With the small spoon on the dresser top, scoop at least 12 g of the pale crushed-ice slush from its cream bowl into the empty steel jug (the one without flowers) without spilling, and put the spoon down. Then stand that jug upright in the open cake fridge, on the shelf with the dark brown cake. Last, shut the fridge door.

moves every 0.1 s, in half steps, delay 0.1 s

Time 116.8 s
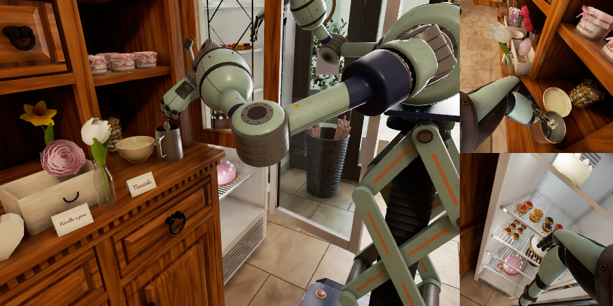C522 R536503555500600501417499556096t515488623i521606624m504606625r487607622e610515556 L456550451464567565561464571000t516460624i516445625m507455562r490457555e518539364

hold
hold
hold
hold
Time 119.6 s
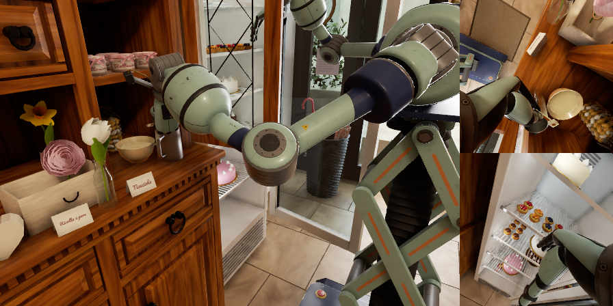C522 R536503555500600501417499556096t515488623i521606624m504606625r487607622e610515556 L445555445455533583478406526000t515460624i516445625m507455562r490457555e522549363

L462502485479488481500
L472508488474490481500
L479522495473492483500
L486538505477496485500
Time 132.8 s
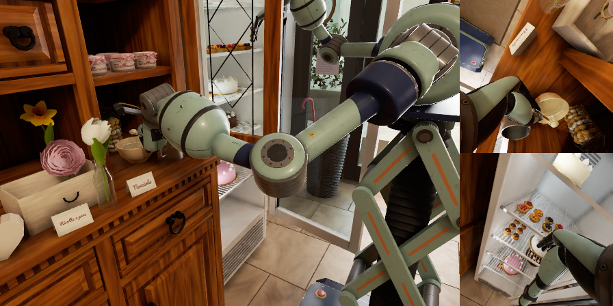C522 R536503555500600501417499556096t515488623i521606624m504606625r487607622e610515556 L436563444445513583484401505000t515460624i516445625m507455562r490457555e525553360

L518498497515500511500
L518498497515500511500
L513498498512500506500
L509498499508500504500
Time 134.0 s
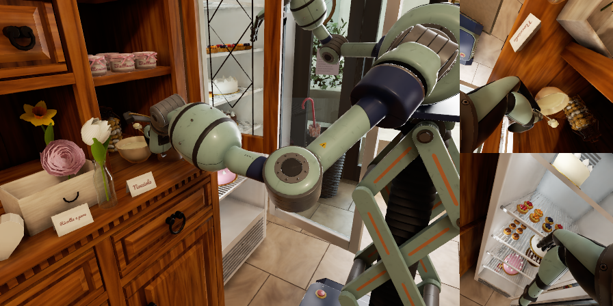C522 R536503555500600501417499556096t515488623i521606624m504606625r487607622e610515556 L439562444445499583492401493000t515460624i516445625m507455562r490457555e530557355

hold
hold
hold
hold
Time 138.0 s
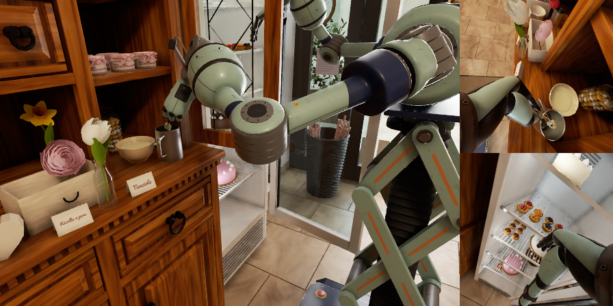C522 R536503555500600501417499556096t515488623i521606624m504606625r487607622e610515556 L456551450465562570540442571000t515460624i516445625m507455562r490457555e517538364

L502494503482520523500
L502494503482518520500
L504496502484514516500
L503496500491508509500
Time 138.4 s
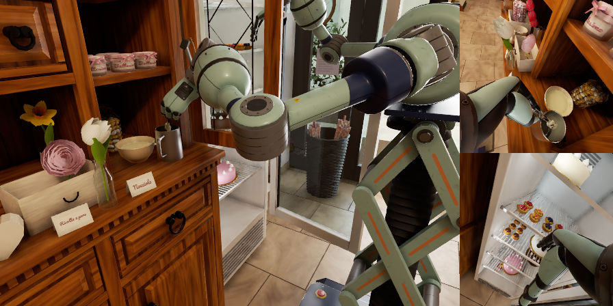C522 R536503555500600501417499556096t515488623i521606624m504606625r487607622e610515557 L456550451465567566558461571000t515460624i516445625m507455562r490457555e517536363

L502498499498504504500
L503498498
hold
hold
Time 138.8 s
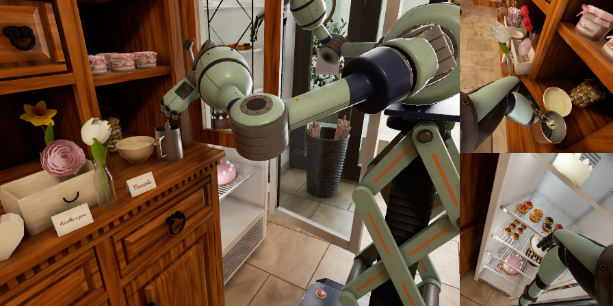C522 R536503555500600501417499556096t515488623i521606624m504606625r487607622e610515556 L456550451464567565561464571000t515460624i516445625m507455562r490457555e517535363

hold
hold
hold
hold
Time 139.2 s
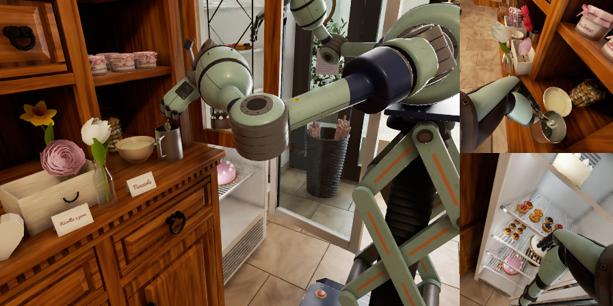C522 R536503555500600501417499556096t515488623i521606624m504606625r487607622e610515556 L456550451464567565561464571000t515460624i516445625m507455562r490457555e517535363

hold
hold
hold
hold
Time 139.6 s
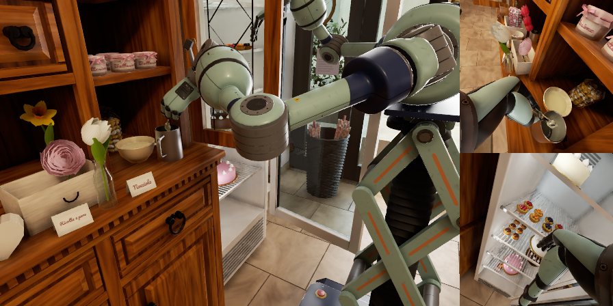C522 R536503555500600501417499556096t515488623i521606624m504606625r487607622e610515556 L457550451464567565561464571000t515460624i516445625m507455562r490457555e517535363

hold
L502500496507496495500
L500502493513490488500
L500502490520486483500
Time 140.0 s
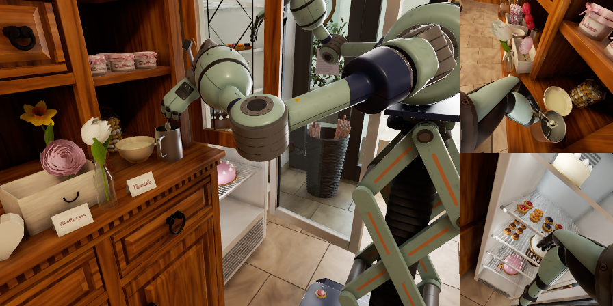C522 R536503555500600501417499556096t515488623i521606624m504606625r487607622e610515556 L456550450465566566558460571000t515460624i516445625m507455562r490457555e517536362

L500504490523484481500
L499504488525482480500
L500506490525482480500
L501504492525484480500e500510510
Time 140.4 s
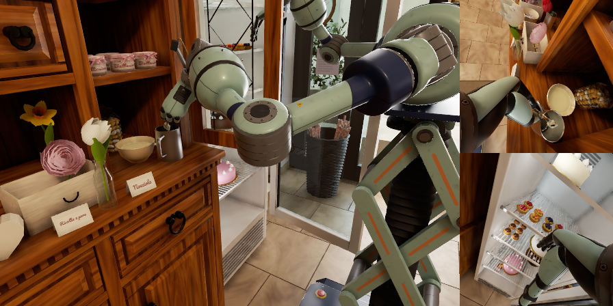C522 R536503555500600501417499556096t515488623i521606624m504606625r487607622e610515556 L456551449465559573542440568000t515460624i516445625m507455562r490457555e518537361

L504504492525484480500
L504504492526484481500
L504508492525484480500
L504506492525482480500
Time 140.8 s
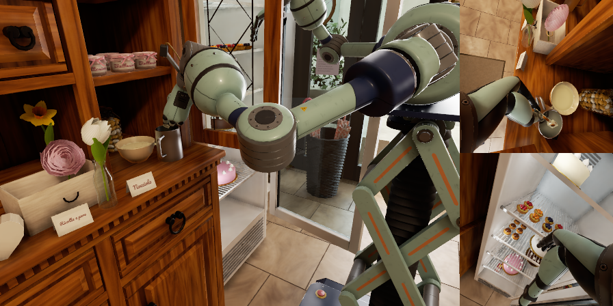C522 R536503555500600501417499556096t515488623i521606624m504606625r487607622e610515557 L456552448465549579524423559000t515460624i516445625m507455562r490457555e520539359

L503506493525482480500
L505506494525484480500
L504506495525484480500
L493506493525482480500
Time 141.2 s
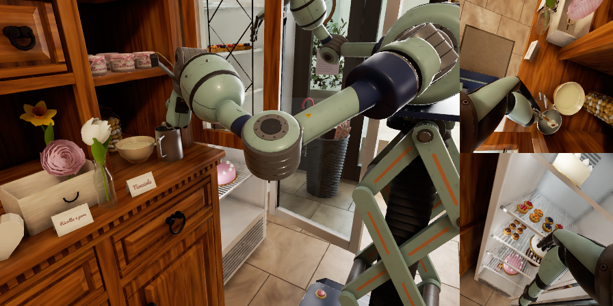C522 R536503555500600501417499556096t515488623i521606624m504606625r487607622e610515557 L456554447461540583503411545000t515460624i516445625m507455562r490457555e522542357

L479504491522482479500
L457502489521482478500
L443504489518482477500
L445504485505482479500
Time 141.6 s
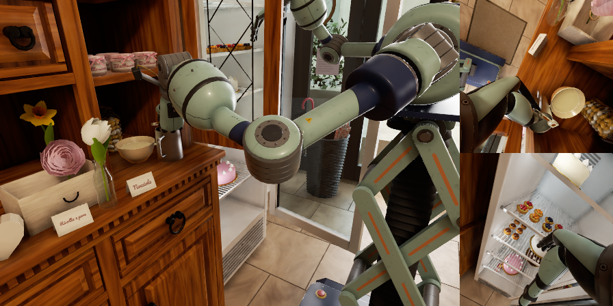C522 R536503555500600501417499556096t515488623i521606624m504606625r487607622e610515557 L448555445456533583483406528000t515460624i516445625m507455562r490457555e522544358

L454502484490484480500
L464504484480488480500
L471508487474490481500
L479522495473492483500
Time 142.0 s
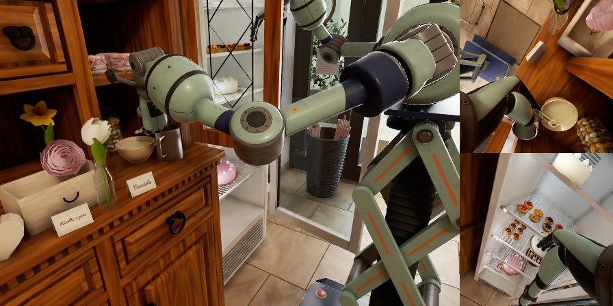C522 R536503555500600501417499556096t515488623i521606624m504606625r487607622e610515557 L438557442454547575465413533000t515460624i516445625m507455562r490457555e517540369

L487538507477496485500
L492546513483498490500
L492542516488498494500
L493534515
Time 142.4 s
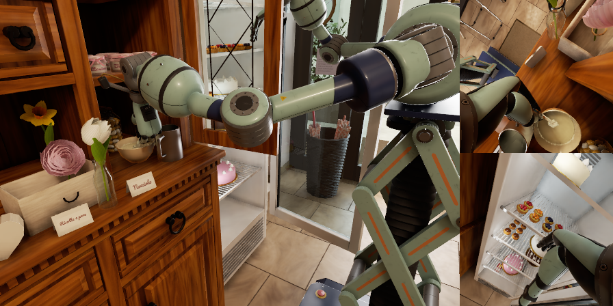C522 R536503555500600501417499556096t515488623i521606624m504606625r487607622e610515557 L434566444458563565455423545000t515460624i516445625m507455562r490457555e513536381

L498526511
L502514503504500502500
L506504498510500507500
L507498493519500516500e507518475
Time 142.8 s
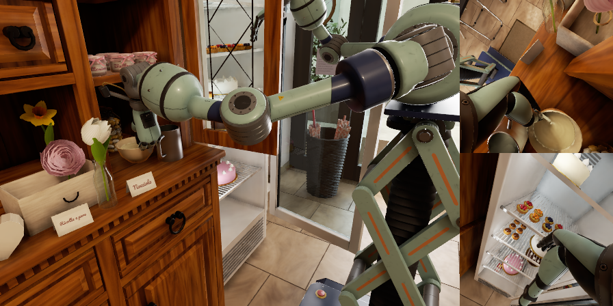C522 R536503555500600501417499556096t515488623i521606624m504606625r487607622e610515557 L432571446458563565455423545000t515460624i516445625m507455562r490457555e513537386

L510498490527500520500t503487496
L510498490530500521500
L510498493531500522500
L510494493531500522500
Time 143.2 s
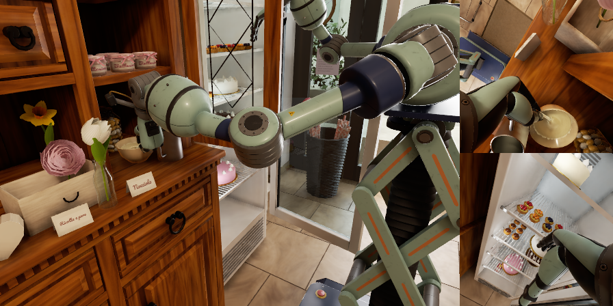C522 R536503555500600501417499556096t515488623i521606624m504606625r487607622e610515556 L433570445450542575468410529000t516460624i516445625m507455562r490457555e517544373

L510488490530500521500
L511482487527500517500
L508482487522500514500
L506484491
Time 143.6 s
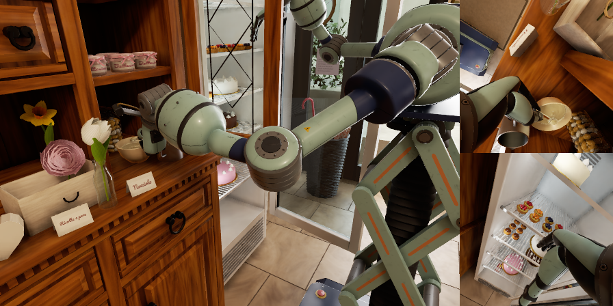C522 R536503555500600501417499556096t515488623i521606624m504606625r487607622e610515556 L435567444445519582481402510000t516460624i516445625m507455562r490457555e523550361

L507488495504500502500
L505490497
L503490498
L506488498504500502500
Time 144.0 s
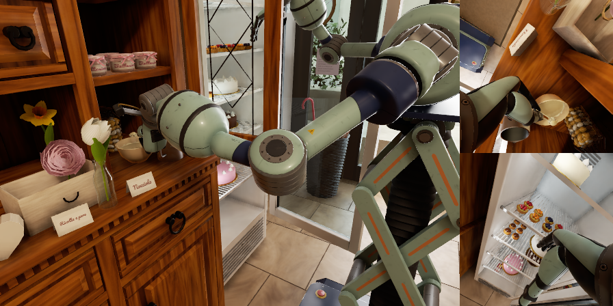C522 R536503555500600501417499556096t515488623i521606624m504606625r487607622e610515556 L435564443445515582483402506000t516460624i516445625m507455562r490457555e525551359

L510492497506500505500
L517496496510500507500
L518496497514500510500
L516498498514500510500
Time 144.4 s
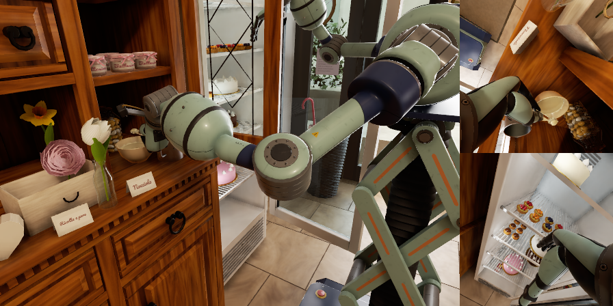C522 R536503555500600501417499556096t515488623i521606624m504606625r487607622e610515556 L437563443445508583487401501000t516460624i516445625m507455562r490457555e526552356

L513498498513500508500t501487495
hold
hold
L503498498501500502500
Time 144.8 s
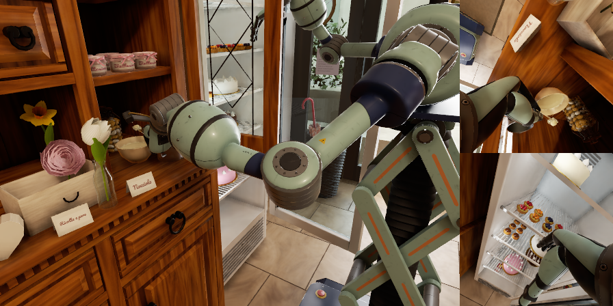C522 R536503555500600501417499556096t515488623i521606624m504606625r487607622e610515556 L439562444444500583491401494000t515460624i516445625m507455562r490457555e530554353

hold
hold
hold
hold
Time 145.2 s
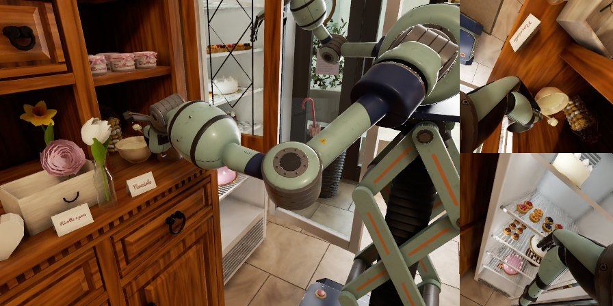C522 R536503555500600501417499556096t515488623i521606624m504606625r487607622e610515556 L439562444445499583492401493000t515460624i516445625m507455562r490457555e530555353

hold
L510498497
L519498499
L530496501500504500500
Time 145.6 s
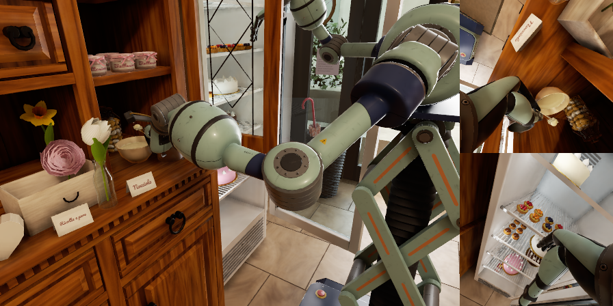C522 R536503555500600501417499556096t515488623i521606624m504606625r487607622e610515556 L440562444445499583492401494000t515460624i516445625m507455562r490457555e530555353

L543496501500510500500
L550496501500514500500
L553496502500516500500
L553498502500514500500e502500499
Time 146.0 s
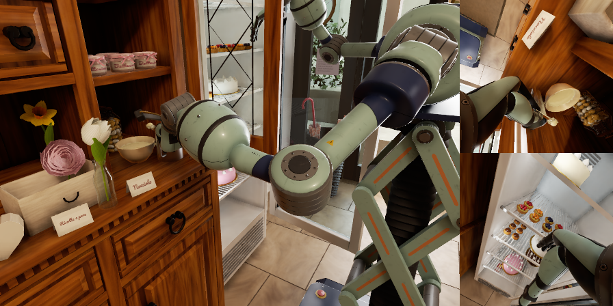C522 R536503555500600501417499556096t515488623i521606624m504606625r487607622e610515556 L449562445451500587491401495000t515460624i516445625m507455562r490457555e532554349

L546498502499508498500e498498501
L536498502499504498500
L526498501
hold
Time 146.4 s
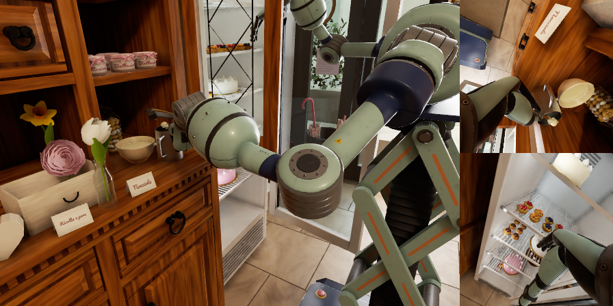C522 R536503555500600501417499556096t515488623i521606624m504606625r487607622e610515556 L458562446456501590490401496000t515460624i516445625m507455562r490457555e535552344

hold
L502500496
hold
hold
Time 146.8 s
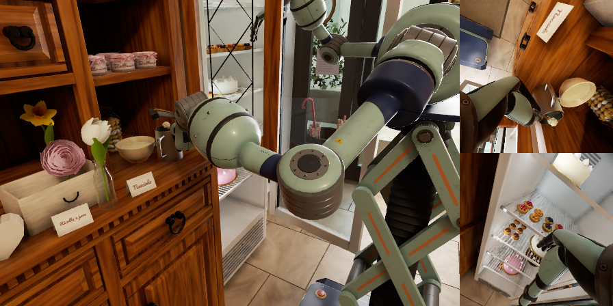C522 R536503555500600501417499556096t515488623i521606624m504606625r487607622e610515556 L458562447457501590490401496000t515460624i516445625m507455562r490457555e535552344

hold
L502490496488502501500
L502484496478504503500
L500478497471504504500
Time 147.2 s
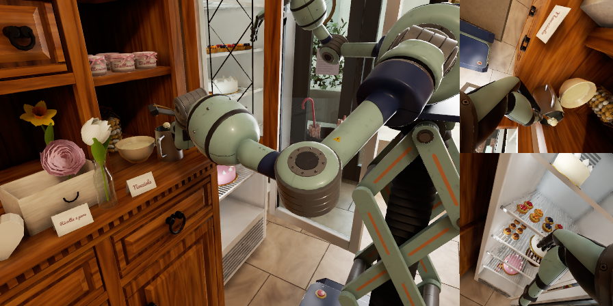C522 R536503555500600501417499556096t515488623i521606624m504606625r487607622e610515556 L458561446458506590491400502000t515460624i516445625m507455562r490457555e534551344

L500474497466504504500
L499472498463504504500
L501474502463504504500
L501474504463504504500
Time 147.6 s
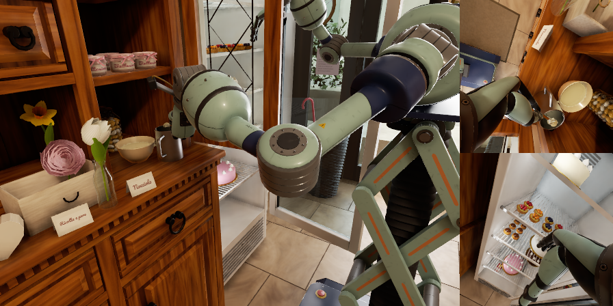C522 R536503555500600501417499556096t515488623i521606624m504606625r487607622e610515556 L458557447460528587494404528000t515460624i516445625m507455562r490457555e527546349

L500476507465504506500
L501478509465506506500
L503480508467508506500
L501484504473512514500
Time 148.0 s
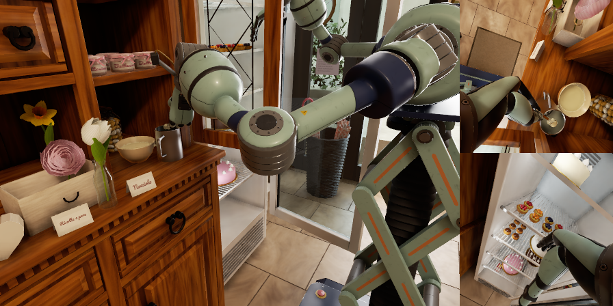C522 R536503555500600501417499556096t515488623i521606624m504606625r487607622e610515556 L458553448462549579500415553000t515460624i516445625m507455562r490457555e520541359

L498492501478516521500
L498494501479520522500
L501494502481520521500
L501494502481520521500
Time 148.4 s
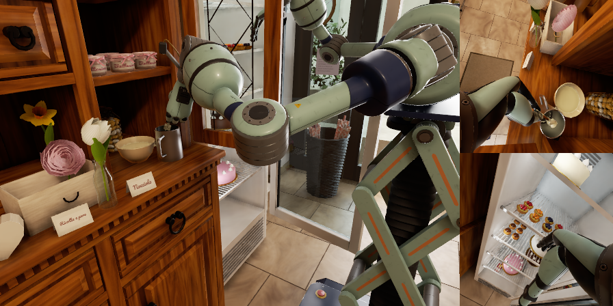C522 R536503555500600501417499556096t515488623i521606624m504606625r487607622e610515556 L457552449464557574519427566000t515460624i516445625m507455562r490457555e518538363

L500494503479520522500
L501492502479520522500
L501494502481520521500
L502494503482520523500
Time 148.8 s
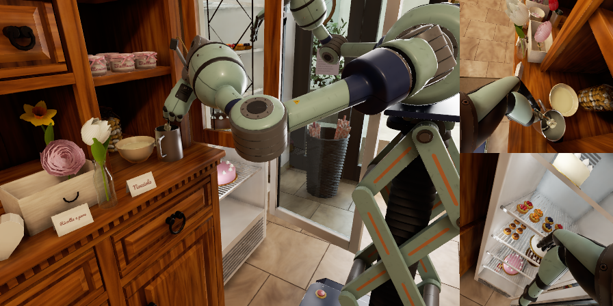C522 R536503555500600501417499556096t515488623i521606624m504606625r487607622e610515556 L457551450465563570541443572000t515460624i516445625m507455562r490457555e517536363

L502494503481520521500e493494515
L504494502482518520500
L503494500487514517500
L503498500491508509500
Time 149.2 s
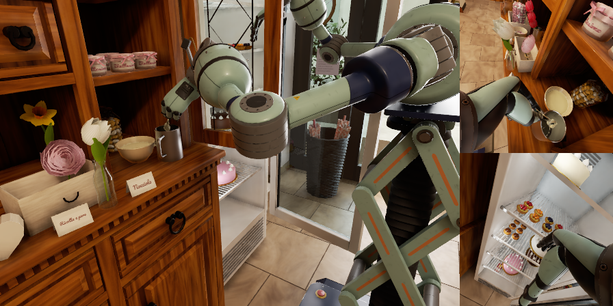C522 R536503555500600501417499556096t515488623i521606624m504606625r487607622e610515556 L457550451464567565558461571000t515460624i516445625m507455562r490457555e517534362

hold
hold
hold
hold
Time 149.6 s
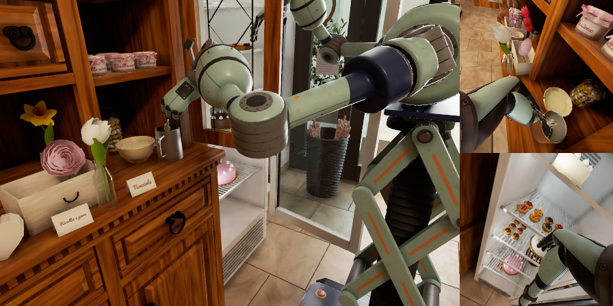C522 R536503555500600501417499556096t515488623i521606624m504606625r487607622e610515556 L457550451464568564561465571000t515460624i516445625m507455562r490457555e517534362

hold
hold
hold
hold
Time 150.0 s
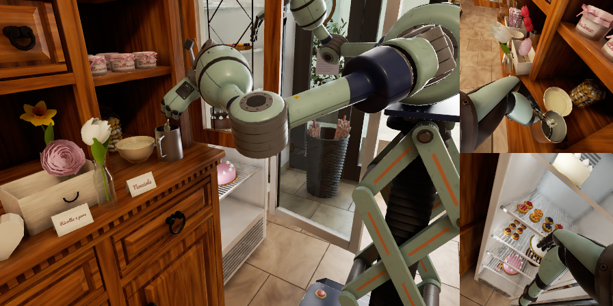C522 R536503555500600501417499556096t515488623i521606624m504606625r487607622e610515556 L457550451464568564561464571000t515460624i516445625m507455562r490457555e517534362

hold
hold
L502498496508496494500
L500500493516490488500
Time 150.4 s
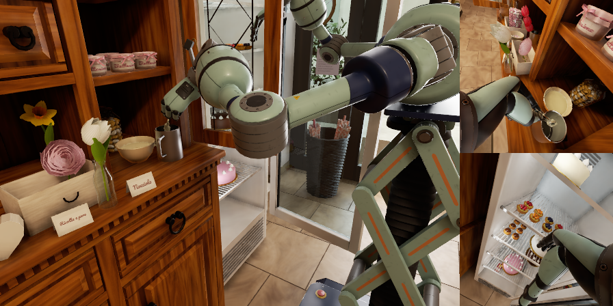C522 R536503555500600501417499556096t515488623i521606624m504606625r487607622e610515556 L457550451465567565560464571000t515460624i516445625m507455562r490457555e517534362

L500502490520486483500
L499504488523484481500
L499506488525484480500
L500504490525484480500
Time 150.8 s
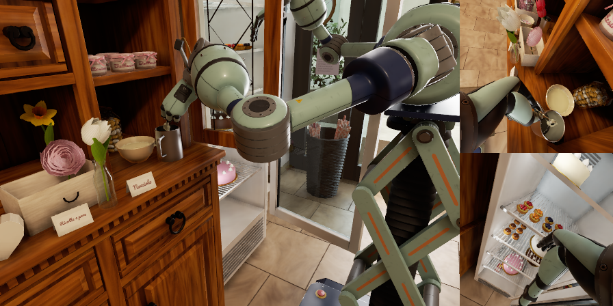C522 R536503555500600501417499556096t515488623i521606624m504606625r487607622e610515557 L456551449466561571547445569000t515460624i516445625m507455562r490457555e518536361

L501504492525482480500
L503506490525482480500
L504506492525484480500e500510507
L503504493526484481500
